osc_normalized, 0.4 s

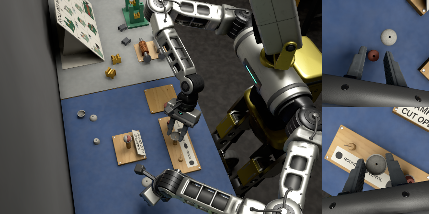R 361 17 77, 33 27 -91, 64 -77 0, 36. L 499 178 56, 21 -36 -91, -87 -50 0, 31. Base. Camera 587 595 1119, -17 -55 -82, -96 29 0

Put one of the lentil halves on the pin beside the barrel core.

[0.001, 0.001, -0.044, 0.000, 0.000, 0.000, 0.38, 0.000, 0.000, 0.000, 0.000, 0.000, 0.000, 0.43, 0.000, 0.000, 0.000]
